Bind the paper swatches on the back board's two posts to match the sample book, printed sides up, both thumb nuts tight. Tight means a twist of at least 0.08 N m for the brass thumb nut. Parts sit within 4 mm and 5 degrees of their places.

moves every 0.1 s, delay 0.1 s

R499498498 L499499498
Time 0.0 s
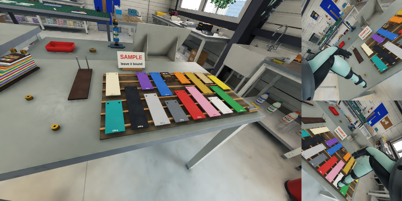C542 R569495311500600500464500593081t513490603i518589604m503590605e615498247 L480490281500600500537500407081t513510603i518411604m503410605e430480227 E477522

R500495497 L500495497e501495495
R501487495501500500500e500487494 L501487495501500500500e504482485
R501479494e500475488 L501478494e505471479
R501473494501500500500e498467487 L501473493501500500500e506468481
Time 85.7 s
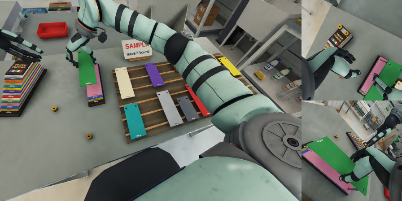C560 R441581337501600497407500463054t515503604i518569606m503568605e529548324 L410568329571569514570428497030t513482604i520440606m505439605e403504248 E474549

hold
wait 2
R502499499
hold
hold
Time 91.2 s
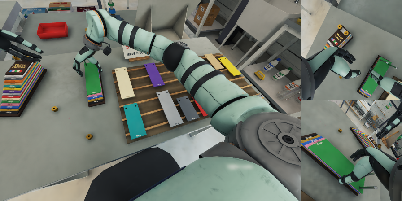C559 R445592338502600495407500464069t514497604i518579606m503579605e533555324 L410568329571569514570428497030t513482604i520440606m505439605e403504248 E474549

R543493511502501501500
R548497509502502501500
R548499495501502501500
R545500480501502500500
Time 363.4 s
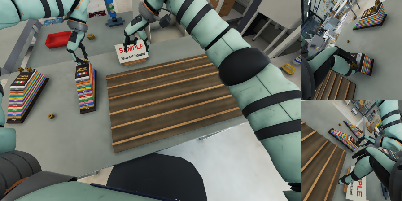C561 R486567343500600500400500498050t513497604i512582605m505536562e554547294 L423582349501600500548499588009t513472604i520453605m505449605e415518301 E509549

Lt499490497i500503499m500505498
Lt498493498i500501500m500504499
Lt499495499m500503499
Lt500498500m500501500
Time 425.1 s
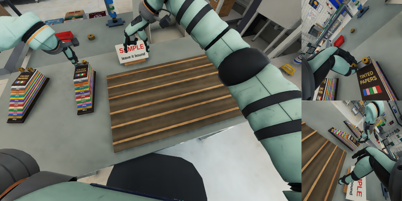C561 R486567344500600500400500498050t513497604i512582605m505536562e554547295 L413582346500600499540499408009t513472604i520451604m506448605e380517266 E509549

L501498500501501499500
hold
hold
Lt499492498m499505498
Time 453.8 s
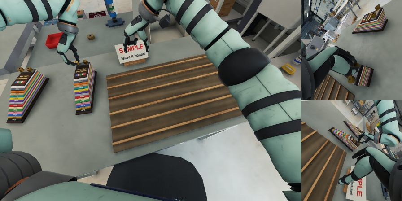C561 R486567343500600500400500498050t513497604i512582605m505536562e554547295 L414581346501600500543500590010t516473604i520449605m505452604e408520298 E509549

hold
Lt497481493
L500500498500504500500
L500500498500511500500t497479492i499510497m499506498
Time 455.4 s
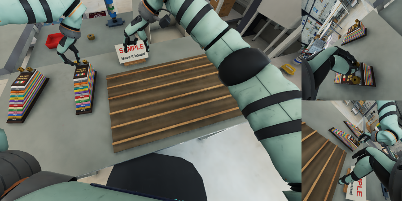C561 R486567343500600500400500498050t513497604i512582605m505536562e554547295 L414582345501600500578499562007t513471604i520447605m505455604e405516295 E509549

L500499499500507500500
hold
Li499511497
hold
Lt499493498i499505499
Lt500501500i499500500m500500499
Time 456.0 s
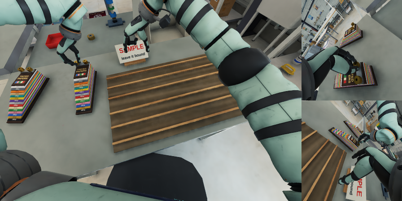C561 R486567343500600500400500498050t513497604i512582605m505536562e554547295 L415582345501600500583499555009t514472605i520446606m505456603e404516294 E509549

Li499499500m500499500
Lt500501500i500499500m500498501
Lt500502500i500498500m500496501
Lt500502500i500497500m500495501
Lt499506500i500495499m500487501
Lt499505500i500498499m501486501
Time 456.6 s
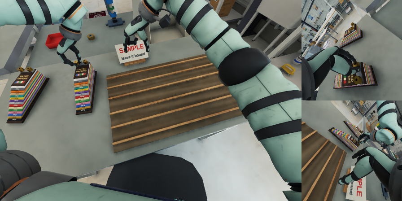C561 R486567343500600500400500498050t513497604i512582605m505536562e554547295 L415582345501600500584499555014t514474605i519443606m505452604e404516294 E509549

L500498499i500500499m501490501
Lm500498501
hold
Lm500502500
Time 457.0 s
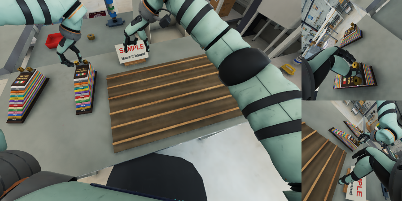C561 R486567343500600500400500498050t513497604i512582605m505536562e555547295 L414582345501600500584499555024t513479605i519442605m505441605e404516294 E509549

L501496499500496501500
L501492499500490500500
L501490499500478500500
L500492499500461500500
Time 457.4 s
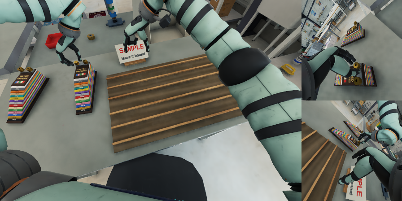C561 R486567343500600500400500498050t513497604i512582605m505536562e555547295 L414580345501600500576499565024t513479605i519442605m505443605e405515294 E509549

L500495499500463500500
L501497499500482500500
L501498498
hold
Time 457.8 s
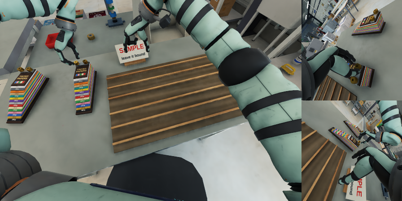C561 R486567343500600500400500498050t513497604i512582605m505536562e555547295 L414579346501600500544500590024t513479605i519442605m506443605e408518297 E509549

hold
hold
L500502499t500497500i501501500m500503500
L499505499t500495500i501507500m500505500
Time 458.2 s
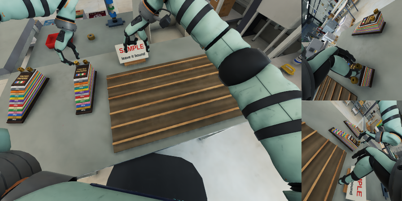C561 R486567343500600500400500498050t513497604i512582605m505536562e555547295 L414579346501600500545500589024t513479605i519442605m506443605e408518297 E509549

L500506498i500509500
L500505498t500495500i500504500m500505500
L501502498t500499500m500501500
Lt500489496i499503498m500504498
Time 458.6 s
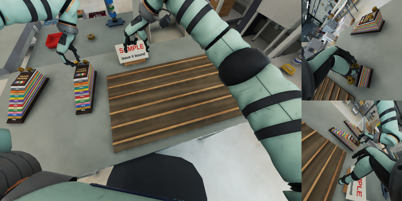C561 R486567343500600500400500498050t513497604i512582605m505536562e555547295 L414582346501600500545500589014t513475605i520449605m506449605e408520297 E509549

Lt502479492i498509497m499508496
hold
Lt502478490i498511496m499509495
Lt502474488i498513495m500511495
Lt503471486i498514494m500512494
Lt503470484i498515493m500513493
Lt503467481i497517492m499515491
L500498498
Lt502468483i496516493m498515492
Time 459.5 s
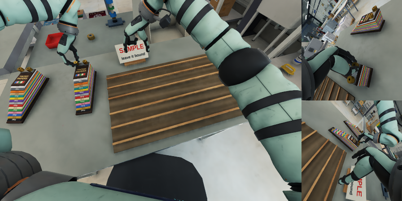C561 R486567343500600500400500498050t513497604i512582605m505536562e555547295 L414582345501600500545500589009t515471604i520450604m506450604e408520298 E509549

Lt502470483i497515493m498514492
L501498498500504500500t502472486i498514494m500513493e502504502
L501498498500511500500i499516493m503510495e500502501
L501498498500515500500t501474487
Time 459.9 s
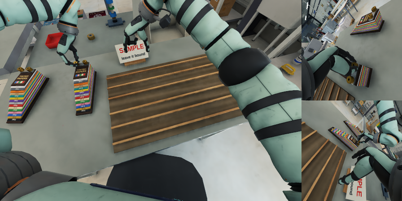C561 R486567343500600500400500498050t513497604i512582605m505536562e555547295 L414582345501600500547500588007t514470603i519449605m502452603e407520297 E509549

L501498498501517500500t498480491i498514495m501506497
L501497499501514500500t495481491i496513495m500505497
Lt495479490i496515494
L500498499t498479492i496518494m499506498
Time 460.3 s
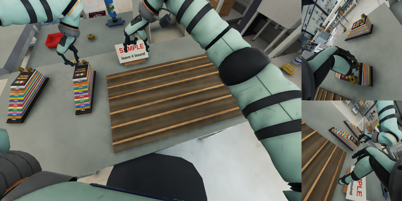C561 R486567343500600500400500498050t513497604i512582605m505536562e554547295 L414582345501600500566500575006t513469603i520447605m505453603e406518296 E509549

Lt502482493i497517494
Lt503478491i497519493m500507498
L501498499500504500500t504476489i497520492m500507497
L501499499500511500500t504478491i496517494
L501499499500516500500t503482493i494515495m500501500
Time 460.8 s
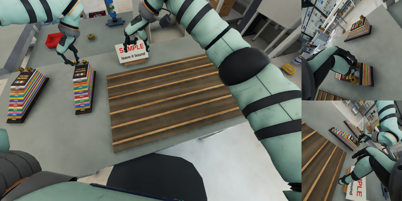C561 R486567343500600500400500498050t513497604i512582605m505536562e554547295 L414582345500600500570500572003t511469603i525449606m505458602e406517296 E509549

L501498498500517500500t502487495i494513495m501495502
L501498497500513500500t502491497i497513496m501493503
L501499498500507500500t501494498i497512496m501493503
L501499499500502500500t500495499i498511497
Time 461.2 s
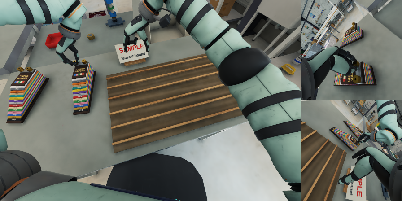C561 R486567343500600500400500498050t513497604i512582605m505536562e554547295 L414582345500600500583500556005t513469604i521446606m505456603e404516294 E509549

Lm500498501
Lt500492498i498514496m500501500
L502497499i497512496m500501500
L502494499i497511496m500499500
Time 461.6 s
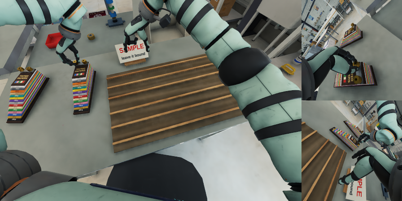C561 R486567343500600500400500498050t513497604i512582605m505536562e555547295 L414582345500600500584500555008t513470604i521447606m505453604e404516294 E509549

L501491499t500493498i498509497m500498501
L501489498t500494498
L501490497
L501492498t501494498i499507498
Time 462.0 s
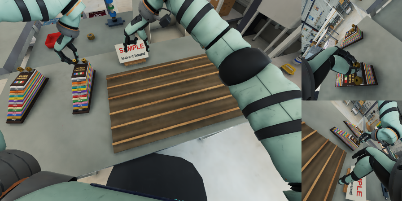C561 R486567343500600500400500498050t513497604i512582605m505536562e555547294 L414579345500600500584500555010t512472605i520448606m505452605e404515293 E509549

hold
Lt501492498m500503499
L501500499t500502501i500498501m500500499
Lm500499500
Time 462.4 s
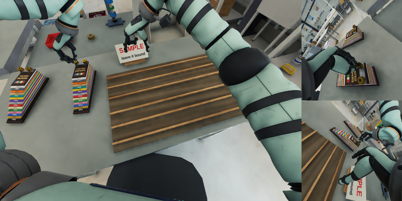C561 R486567343500600500400500498050t513497604i512582605m505536562e554547295 L414578345500600500584500555000t513466603i519454604m505453605e405514293 E509549

Lt499510502i501491501m500492501
Lt500510500i500491500m500491500
Lt500508500m500493500
Li500496500
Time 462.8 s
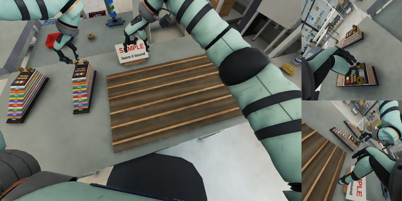C561 R486567343500600500400500498050t513497604i512582605m505536562e555547295 L414578345500600500584500555019t513476604i520445605m505444605e405514293 E509549

hold
L500498498
hold
hold
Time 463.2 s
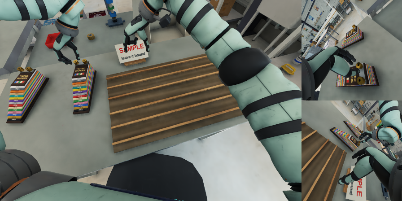C561 R486567343500600500400500498050t513497604i512582605m505536562e555547295 L414578345500600500584500555022t513478604i520443605m505443605e404514293 E509549

L501498499500496500500
L501498499500490500500
L501497499500478500500
L501495499500463500500
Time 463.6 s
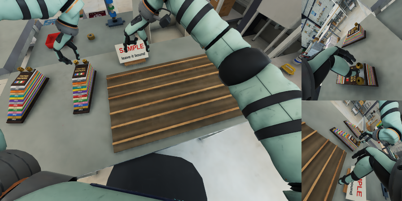C561 R486567343500600500400500498050t513497604i512582605m505536562e555547295 L414578345501600500576500565022t513478604i520443605m505443605e405514294 E509549

L501496499500466501500
L501497499500483501500
hold
hold
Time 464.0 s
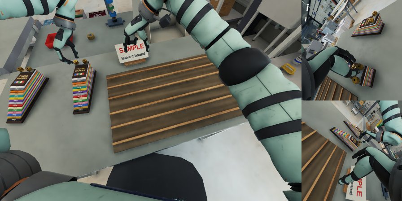C561 R486567343500600500400500498050t513497604i512582605m505536562e555547295 L414577345500600499547501589022t513478604i520443605m505443605e408517297 E509549

hold
L498498500t500495500i500505500m500505500
L497499501
L498503500t500495500i500505500m500505500
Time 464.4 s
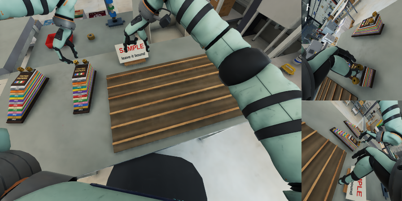C561 R486567343500600500400500498050t513497604i512582605m505536562e555547295 L413577346500600499547500588016t513475604i520446605m505447605e409517297 E509549

L500507499501500500500t500496500i500505500m500505500
L501508499t500497499i500502499m500502499
L501508498t501485495i499508498m499507497
L501506498t502479492i498510497m499510496
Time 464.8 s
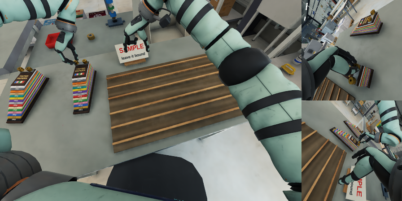C561 R486567343500600500400500498050t513497604i512582605m505536562e554547295 L413581347500600501547499588009t513472604i520451605m505451604e408519298 E509549

Lt501484495i499507498m500506498
Lt500491498i499504499m500503499
Lt500493498i499504498
Lt500492497i499505498m500503498
Lt500491497m500504498
